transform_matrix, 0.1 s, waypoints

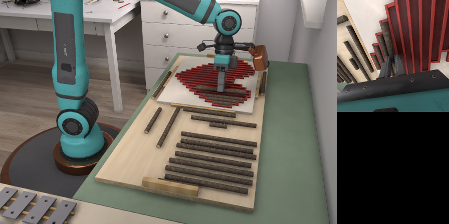R 608 -130 58, -7 -19 -98, 34 92 -20, 12. Camera 372 -1155 603, 4 85 -52, 100 -6 -2
matrix: -0.938 0.341 -0.066 0.608 0.348 0.918 -0.189 -0.130 -0.004 -0.200 -0.980 0.058; gripper: 0.012

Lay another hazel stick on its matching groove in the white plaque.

matrix: -0.940 0.334 -0.066 0.608 0.341 0.922 -0.184 -0.129 -0.001 -0.195 -0.981 0.054; gripper: 0.000
